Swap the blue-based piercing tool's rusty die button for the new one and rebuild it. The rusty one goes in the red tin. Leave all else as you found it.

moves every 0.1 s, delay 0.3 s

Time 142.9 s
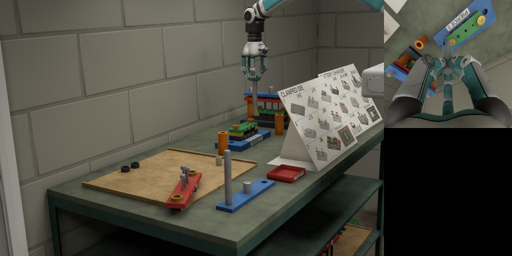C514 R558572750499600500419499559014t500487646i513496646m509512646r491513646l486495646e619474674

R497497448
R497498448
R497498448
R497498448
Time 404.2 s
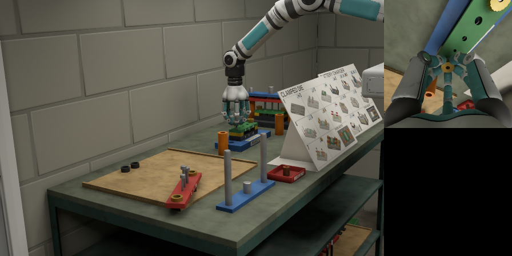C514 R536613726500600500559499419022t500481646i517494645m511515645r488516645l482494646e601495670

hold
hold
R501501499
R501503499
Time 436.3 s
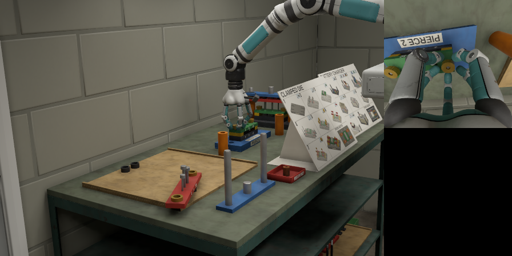C514 R536617726500600500400500504037t500474646i525492646m515521646r485521646l475492646e601497671

hold
R501499500500501501500t500502500i499501500m499499500r500499500l501500500
R501499500500502501500t500505500i496502500m497496500r502496500l504501500
R501499500500504500500i495502500
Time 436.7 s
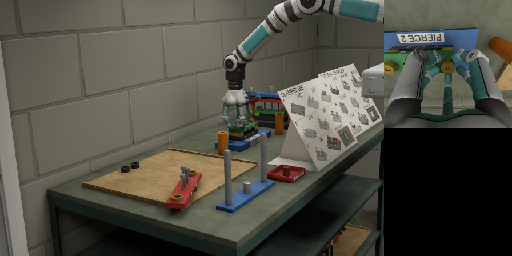C514 R536617726500600500400500500037t500474646i525492646m515521646r485521646l475492646e600497671

R501499500500505500500t500505500i495501500m497496500r503497500l504502500
R501499500500505500500t500504500i495501500m497496500r503497500l504502500
R501498500500509500500r503497500l504502500
R501499500500516500500t500505497i493502496m496494496r504495497l506502497
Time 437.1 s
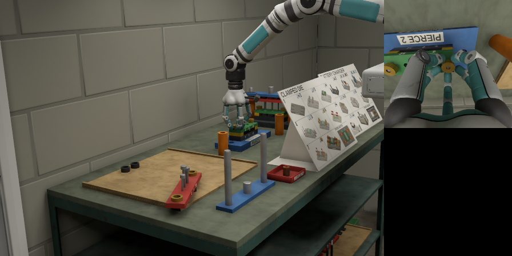C514 R536617726500600500400500504029t500478647i521494647m513518647r486518646l478493646e601497671

R501499500500529500500t500514492i481506488m488484488r510485489l517505489
R501499500500541500500t500518489i476509483m485480483r513481485l522507485
R501498500500546500500t500519488i474509482m484478482r514480484l523507484
R501498500500546500500t500522486i471510478m483475479r516477481l526509481
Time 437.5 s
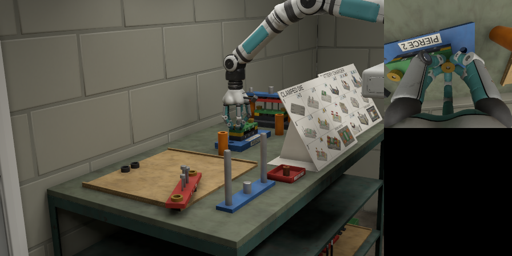C514 R536617726500600500403500524023t500480646i518494647m512516646r489516646l482494646e600497671

R500497500500547500500t500524484i468511475m482472476r518475477l529510478
R500497500500547501500t500525483i467511473m481471474r518473476l530511476
R500497500500547501500m482471474
R500497500500547500500r518474476
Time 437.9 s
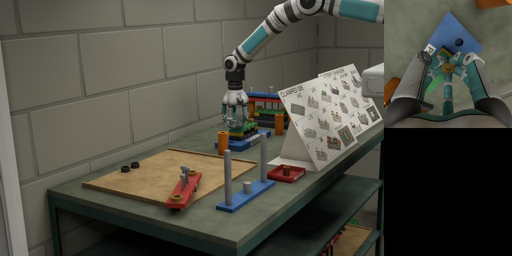C514 R536617726501600500439501580021t500482645i517495645m510516645r490515645l483494645e600497671

R500497500500547500500
R500497500500547500500
R500497501500547500500
R500497501500546500500
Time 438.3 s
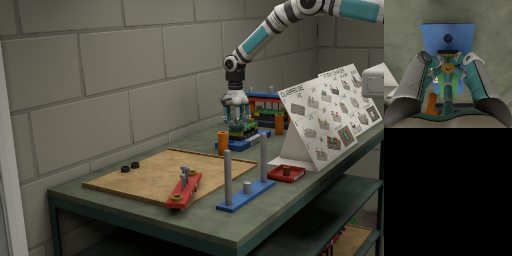C514 R536617726500600499506501600020t500482645i517495645m509516645r490514645l483494644e600498671

R500497501501542500500m483470474
R500497501501538500500
R500497501500534501500
R501497501500529501500
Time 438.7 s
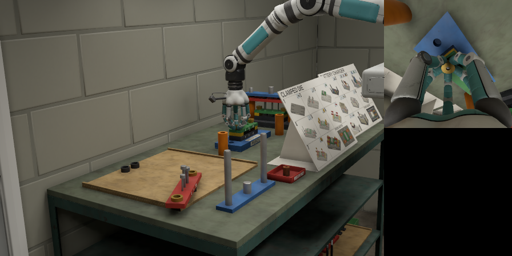C514 R536617726500600499569500573020t500482645i517495645m509516645r490514645l483494644e600498671

R501497501500524500500
R500497501500519500500m484469474l529512477
R500497501500511500500
hold
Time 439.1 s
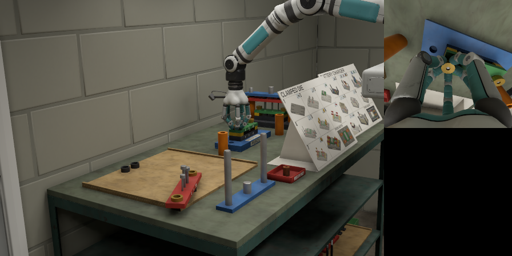C514 R536617726500600499594500533020t500482645i517495645m510516645r490515645l483494644e601497671

hold
R501499500500500500500
hold
hold
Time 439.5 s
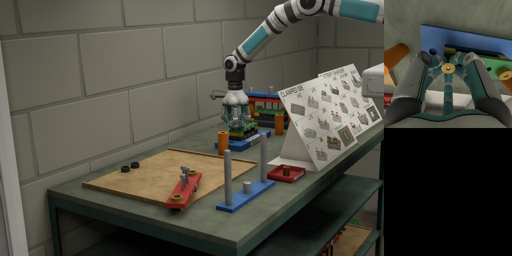C514 R536617726500600499598500519020t500482645i517494645m510515645r491515645l483495644e600498671

hold
Ri467511473m483469473r516473476l529510477
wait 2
R501499500
Rt500524484i468511475m483471475r516474479l527510479
Rt500512493i483506490m492484490r508486491l514505491
Rt500499500i499500500m500499500r500499500l501500500
Ri501500500m501500500r500501500l499500500
hold
Rt500500499i500500499m500500499r500500499l500500499
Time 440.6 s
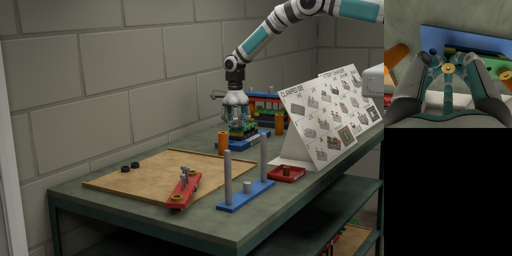C514 R536617726500600499598500519021t500481645i518494646m511516645r490515645l483495645e600498671

Rt500499499i501500499m500500499r500500499l500500499
Rt500496499i503499499m502502499r498502499l497499499
Rt500496500
Rt500498500i502499500m502502500r498502500
Rt500499501i502499501r498501501l498499501
Rt500499501i503499501m502501501r498502501l498499502
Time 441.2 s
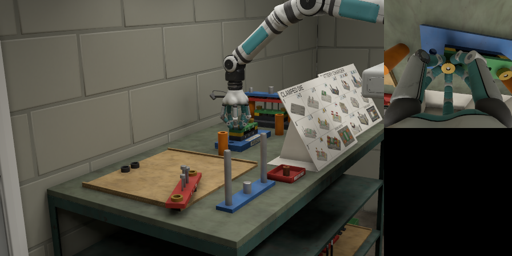C514 R535617726500600499598500519027t500478645i520494645m512518645r489518645l480494644e600498671

Rt500498501i503499501m502501501r498502501l497499502
Rm501501501r498502501
Rr499501501
Rt500499501i502500501m501501501r498502501l499499501
R501494500i501500500m500501500r499501500
R501486501t500507497i490503496m494492496r506491496l510503496
R501478500501498501500t500517491i477507487m486481487r514480487l524508486
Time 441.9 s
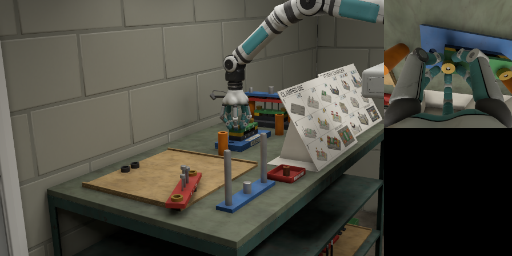C514 R535617726500600499598500519036t500474646i524492646m515520646r485521646l476493646e600498671

R502473497500495501500t500523486i469510479m481474479r519474479l531510478
R503471486500490500500t500495503i506498504m504505504r496505504l494498504
R504471474500486500500t500487507i516496509m509513509r491512509l483495509
R504476463500482500500
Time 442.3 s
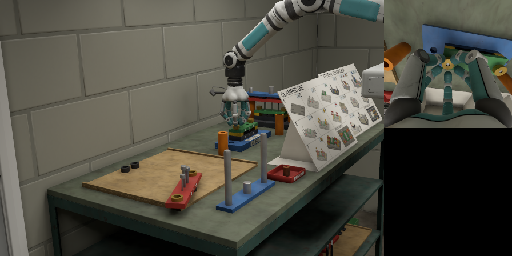C514 R535612726500600500598500520019t500481643i516495642m509513642r490513642l485495642e601494670

R505483455500479500500
R506488451500477499500
R505489451500475499500l499500501
R505489451499473500500
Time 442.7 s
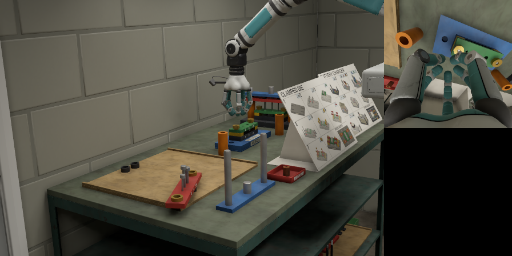C514 R536601716499600500592501539029t500476646i521493645m513518646r487518646l479493645e604480664

R506488451499472500500
R506488451500471500500
R506489452500470500500
R506489452499469500500
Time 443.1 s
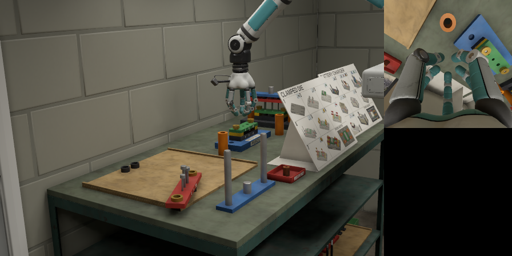C514 R538596694500600500571500571034t500475647i523492646m514520647r485520647l476492647e605468653

R505488452499469500500
R506488451500469500500
R506489451500469500500
R506489451499469499500
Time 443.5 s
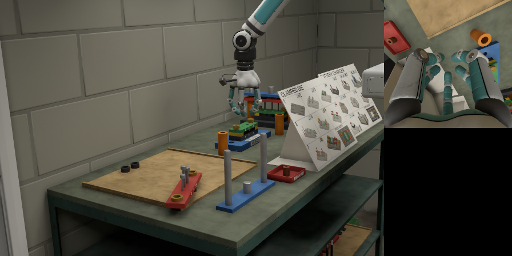C514 R541591673500600500532500595034t500475647i524492646m514520647r485520647l476492647e608458642

R506489452499470499500
R506489452499471500500
R506488452500472500500
R506488452500474500500
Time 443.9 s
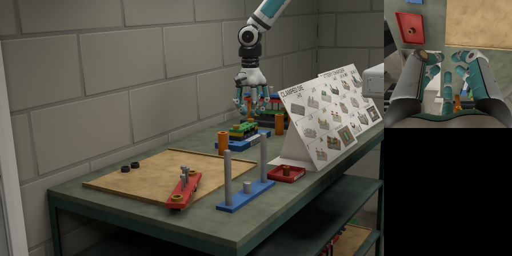C514 R543587651500600500485500599034t500475647i524492646m514520647r485520647l476492647e612452631

R506489451499476500500
R505492452499478500500
R505495454499481500500
R505505464499484500500
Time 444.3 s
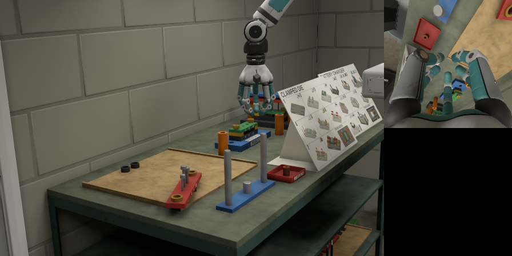C514 R545582630500600501445499584034t500475647i524492646m514520647r485520647l476492647e617447621

R504517478500488500500
R502522490500493500500
R501518497499497500500
R501510500499499500500
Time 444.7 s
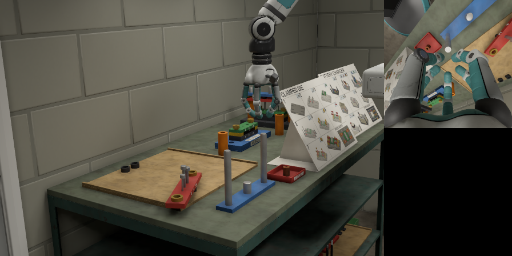C514 R547581610500600500423500564034t500475647i524492646m514520647r485520647l476492647e619446614

hold
hold
R502500501
R502505502
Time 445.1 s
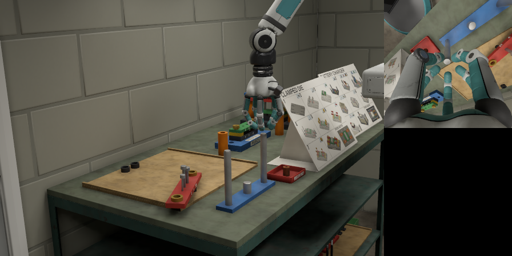C514 R547589608500600500419500558034t500475647i524492646m514520647r485520647l476492647e614449612

R502510504500500501500
R502512503
R502513502
R502513501
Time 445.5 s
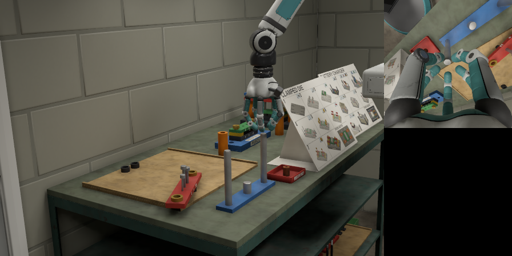C514 R547590608500600500419500558034t500475647i524492646m514520647r485520647l476492647e613449612

R501511500
R501505500
hold
hold
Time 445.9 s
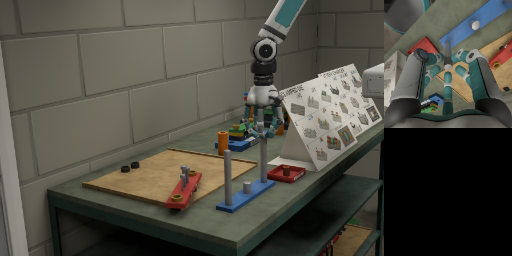C514 R547596609500600500419500558034t500475647i524492646m514520647r485520647l476492647e609452612

Rt500502500i499500501m499499500r501499500l502501500
Rt500505500i496501501m497496500r503496500l505502500
Rt500508500i493502500m495493500r505493500l508503500
Rt500510500i490503500m494491500r507491500l510503500
Rt500505500i494502500m497495500r504495500l506502500
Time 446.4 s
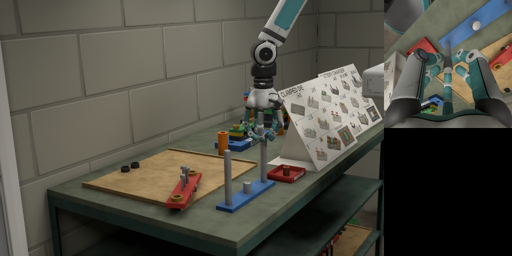C514 R547598609500600500419500558033t500475647i524492646m514520647r485520647l477492647e608453612

Rt500505500i494502500m497495500r503496500l506502500
Rt500505497i493502496m495494496r505493496l507503496
Rt500513492i483506489m488484488r512484488l518506488
Rt500520487i474509480m483477479r517476479l527509479
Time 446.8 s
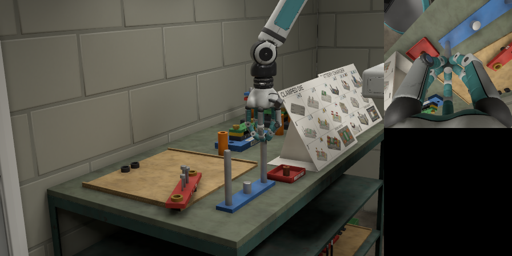C514 R547598609500600500419500558017t500483647i516495648m510513648r490513648l484495648e609453612

Rt500521486i473509479m482476478r518475477l529509478
hold
Rr517476478
Rt500520487i474509480
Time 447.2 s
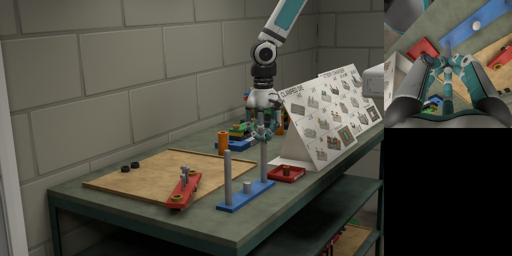C514 R547598609500600500419500558014t500485646i514495646m509512647r491512647l486495647e608453612

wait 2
R501491500
R501482500
R502472500
R502463501
R502455504
R502452509
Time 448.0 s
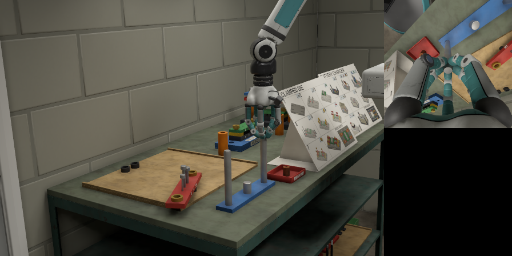C514 R547595609500600500419500558013t500485646i514495646m509512647r492512647l486495647e610451612

R503459523
R504470537
R505483547
R506493550
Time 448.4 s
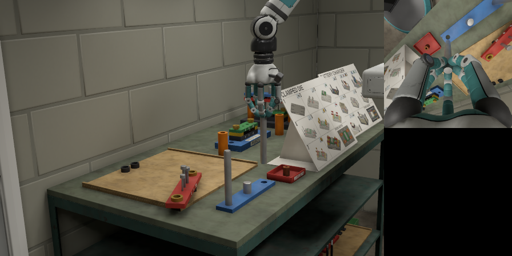C514 R547577611499600500419499558013t500485646i514495646m509512647r492512647l486495647e622444614

R506498551
R506499552
R506498552
R506498552
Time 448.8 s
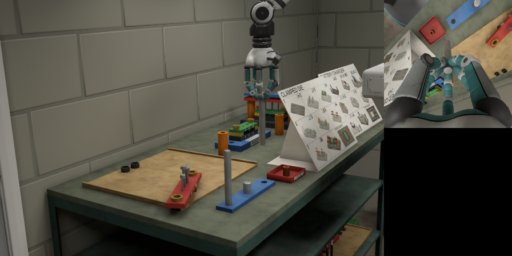C514 R549569629499600499419500558013t500485646i514495646m509512647r492512647l486495647e627441620

R506498551i474508481m482477479r516475478l528510478
R506498551
R506497552
R506498552
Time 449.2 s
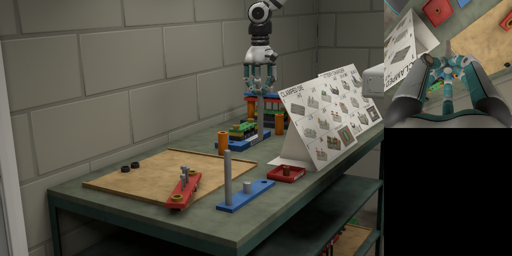C514 R550569652499600499419500558013t500485646i514495646m509512647r492512647l486495647e626442628

R506498551
R506498551
R506498551
R506498551
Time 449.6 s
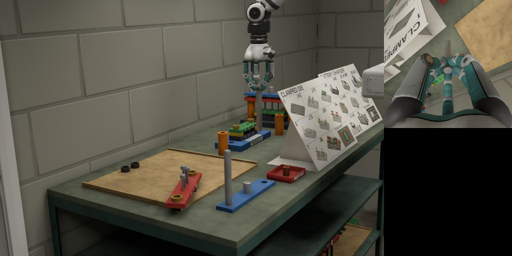C514 R552569675500600499419500558013t500485646i514495646m508512647r491512647l486495647e625445637

R506498552
R506498552
R506498551
R506497551
